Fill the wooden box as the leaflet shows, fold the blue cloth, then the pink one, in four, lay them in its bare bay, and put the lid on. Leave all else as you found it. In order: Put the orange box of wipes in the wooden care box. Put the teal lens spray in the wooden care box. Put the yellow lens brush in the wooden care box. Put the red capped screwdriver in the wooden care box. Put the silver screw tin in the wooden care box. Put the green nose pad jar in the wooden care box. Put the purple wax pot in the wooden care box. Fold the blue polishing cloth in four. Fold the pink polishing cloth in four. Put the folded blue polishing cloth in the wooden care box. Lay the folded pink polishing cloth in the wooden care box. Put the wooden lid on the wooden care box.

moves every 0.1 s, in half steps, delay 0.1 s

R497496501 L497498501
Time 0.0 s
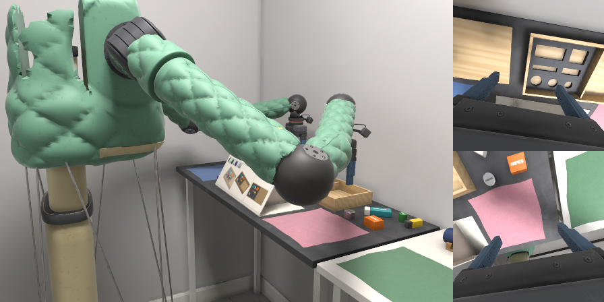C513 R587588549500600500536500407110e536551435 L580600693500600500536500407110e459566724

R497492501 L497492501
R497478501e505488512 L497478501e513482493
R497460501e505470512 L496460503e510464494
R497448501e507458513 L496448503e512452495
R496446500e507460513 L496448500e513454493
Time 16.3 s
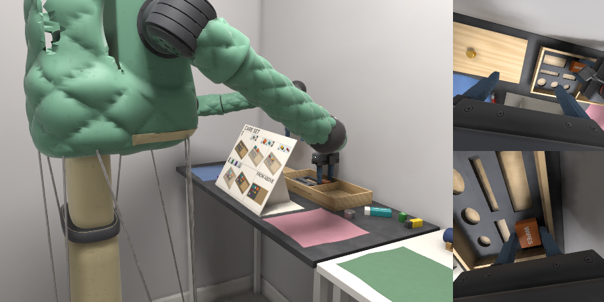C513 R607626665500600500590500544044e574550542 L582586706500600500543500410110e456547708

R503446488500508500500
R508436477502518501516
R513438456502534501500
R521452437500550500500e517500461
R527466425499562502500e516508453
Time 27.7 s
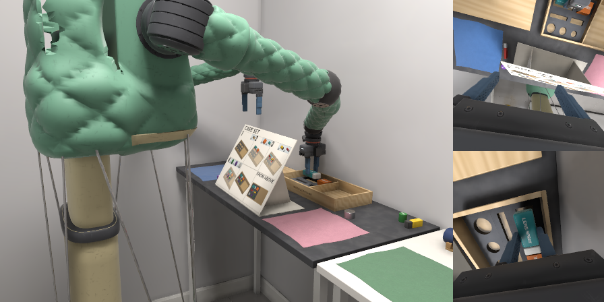C513 R598622685500600501590500544033e576519567 L530552681500600500543500410110e415522724

R498508496
R498506496
R498506496
R498506496
R498508496
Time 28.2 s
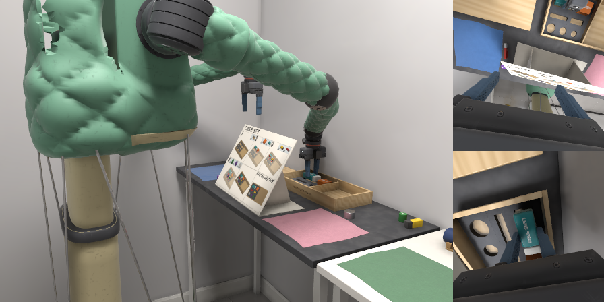C513 R598625685500600501590500544033e574521568 L530552681500600500543500410110e415522724

R498506496e468510532
R498506496e466512531
R499504497
hold
hold
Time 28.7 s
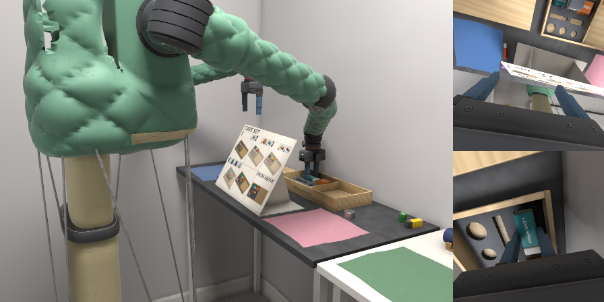C513 R598628685500600501590500544033e573522569 L530552681500600500543500410110e415522724

hold
R499496497500500500510
R498496496500500500507
hold
hold
hold
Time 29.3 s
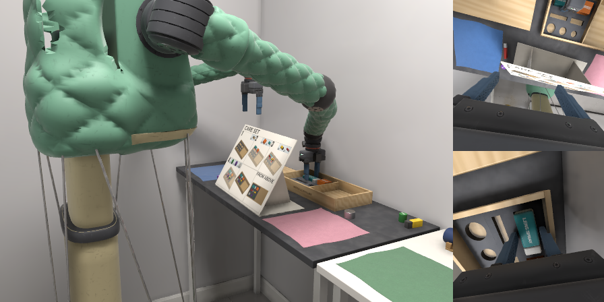C513 R598628685500600501590500544040e573522569 L530552681500600500543500410110e415522724

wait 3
R498494496
hold
hold
R500484496
R500470493
R506450483501506498500
R512438470500512500496
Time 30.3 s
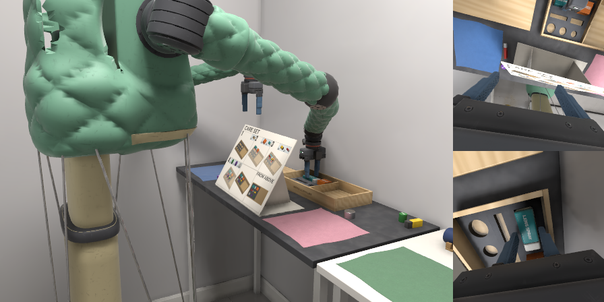C513 R598622684500600501590499543040e577519566 L530552681500600500543500410110e415522724

R523444446500522500500e538472463
R531458425502530501500e547478449
R540470411501534503500e545486436
R540478411499536502500e537494438
R539482409499538502500e535498434
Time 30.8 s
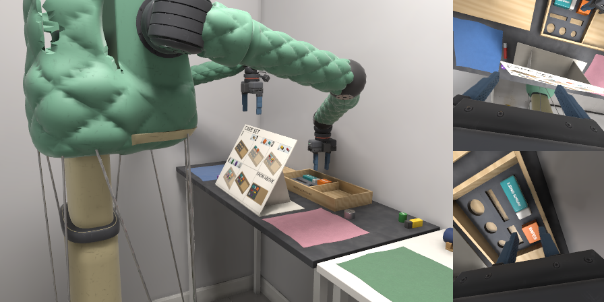C513 R607613665501600501598499517040e592510546 L530552681500600500543500410110e415522724

R538482410499536502500e531494437
R541480410499536502500e529492433
R541482410499538502500e525496435
R538486410499536502500e521498437
R541488410500536500500e519498436
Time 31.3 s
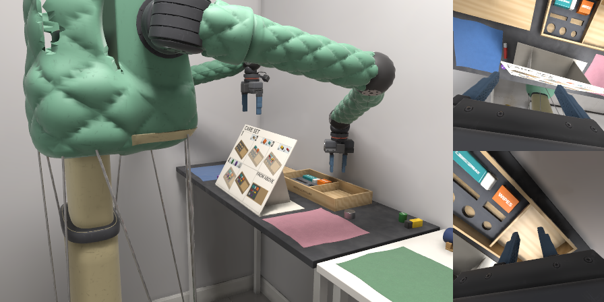C513 R618609642500600501599500483036e602506524 L530552681500600500543500410110e414522724

R541492410500536500500e516500437
R541492410500538500500e514502438
R540494411499536502500e510504440
R540500411499536502500e508504443
R539502409500538500500
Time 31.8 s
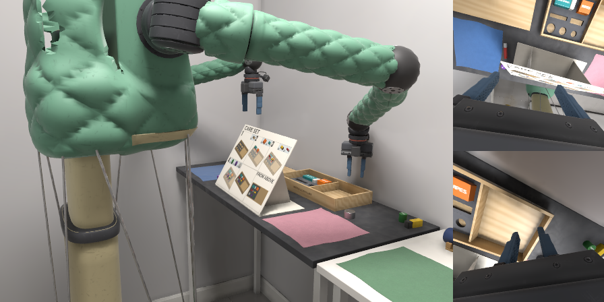C513 R629608619500600501587500451036e607503503 L530552681500600500543500410110e414522724

R540504411500538500500
R538508410499536502500e501508446
R541510410499536502500e499510450
R541510410500536500500e499508450
R537514412500536500500
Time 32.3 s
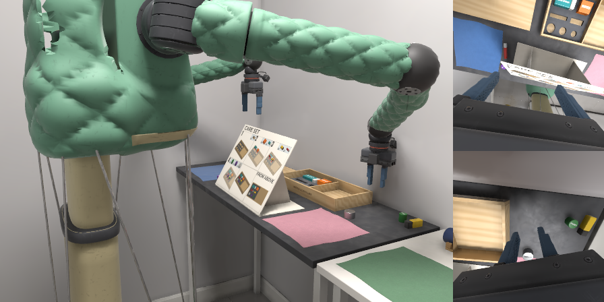C513 R640611596500600500566500425036e608503483 L530552681500600500543500410110e414522724

R541514410500538500500
R540514411500536500500
R540516411500536500500e494510461
R538516415500536500500e494508465
R536512421500532500500e493510467
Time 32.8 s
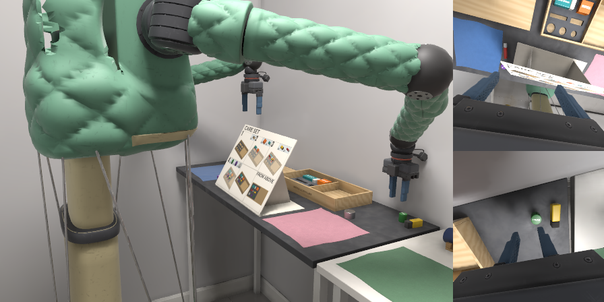C513 R651615573500600500537500407036e606504467 L530552681500600500543500410110e414522724

R528512430500526500500e493514474
R520506454500520500500
R512502470500512500500
R504500486
R502498494500502500500
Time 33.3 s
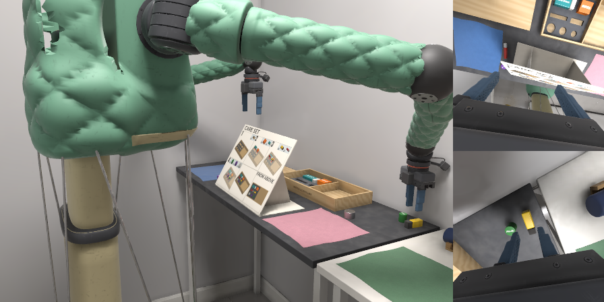C513 R656618562500600500522500402036e604505460 L530552681500600500543500410110e414522724

hold
hold
R499506497498494499500
R502518497498488499500
R501536498501486498500
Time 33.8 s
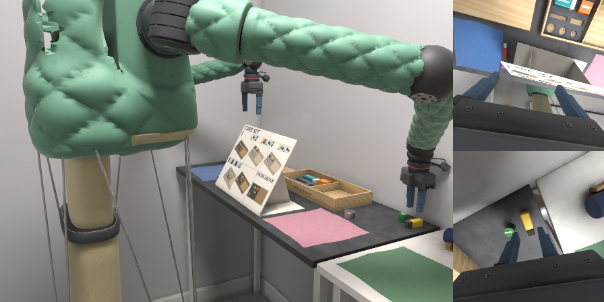C513 R656619562500600499525499403036e604506461 L530552681500600500543500410110e414522724

R501550498501486498500
R499546497500490500500e500532538
R499532497
R499514497
hold
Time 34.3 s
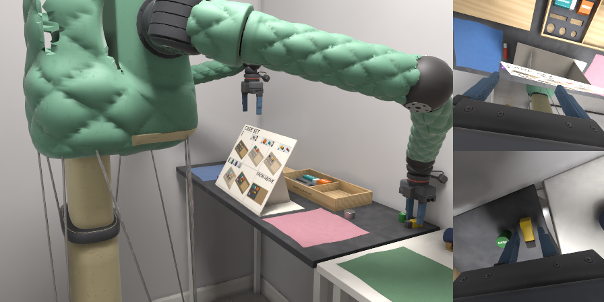C513 R657630562500600500532500405036e604511464 L530552681500600500543500410110e414522724

hold
R498498496500500500464
hold
hold
hold
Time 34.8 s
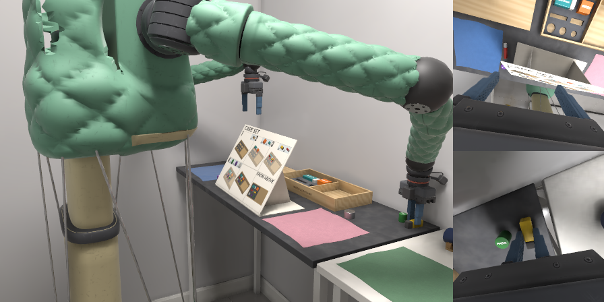C513 R657630562500600500532500405019e604511464 L530552681500600500543500410110e414522724

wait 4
R498498499
hold
hold
hold
R498486499
R497470501501498498500
R492446509501494498500
R483432520500488500500 L498496496
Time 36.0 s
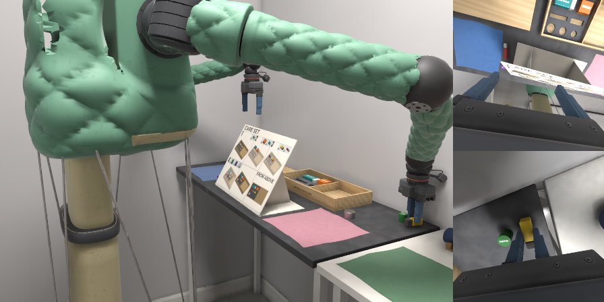C513 R656626563501600500533500406019e604508462 L530552681500600500543500410110e414522724

R469434544500476500500e511474531
R456450565499466502500e514482556
R451460578497462501500e511490564
R448466581500460500500e509500567
R450470579500458500500e508496566
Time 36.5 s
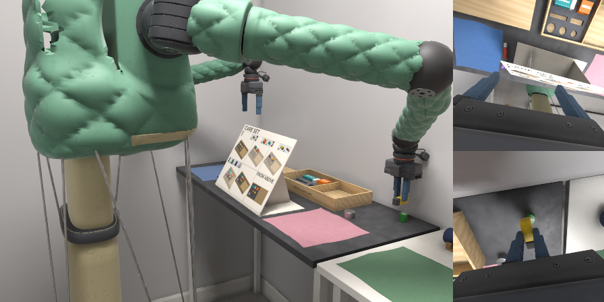C513 R647612578501600499557499418019e607502471 L530552681500600500543500410110e414522724

R446470582500458500500
R447474575500460500500
R445476579500458500500e501504577
R447480580500458500500e500504583
R448484581500460500500e497508586
